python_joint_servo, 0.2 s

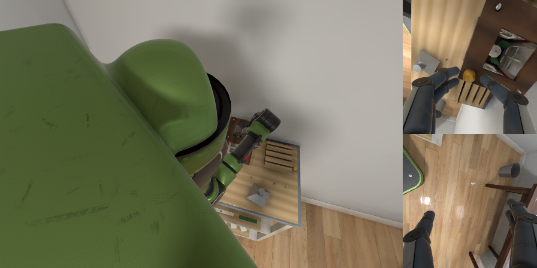R joints 21 -21 111 0 -105 0, 340 -317 110, 40 -15 -90, 85 -31 43, 126, tips 0 -75 146, 12 74 147, -12 74 147. L joints 24 6 102 -24 -79 -141, 491 447 223, -1 -3 -100, 44 90 -3, 38, tips 0 28 146, 12 -27 147, -12 -27 147. Torso joints 842. Base. Head 68 55. Camera 60 68 998, 22 54 -82, 93 -38 0
right.servo_j([0.359, -0.364, 1.935, 0.000, -1.828, -0.008])
right.gripper.move(0.126)
right.move_thumb(0.000, -0.075, 0.146)
right.move_index(0.012, 0.074, 0.147)
right.move_middle(-0.012, 0.074, 0.147)
left.servo_j([0.416, 0.113, 1.782, -0.418, -1.371, -2.467])
left.gripper.move(0.038)
left.move_thumb(0.000, 0.028, 0.146)
left.move_index(0.012, -0.027, 0.147)
left.move_middle(-0.012, -0.027, 0.147)
torso.move(0.842)
base.move(0.000, 0.000, 0.000)
head.move(1.181, 0.952)

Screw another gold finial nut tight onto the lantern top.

right.servo_j([0.359, -0.365, 1.936, 0.000, -1.828, -0.008])
left.servo_j([0.445, 0.054, 1.898, -0.497, -1.484, -2.353])
left.move_middle(-0.012, -0.028, 0.147)
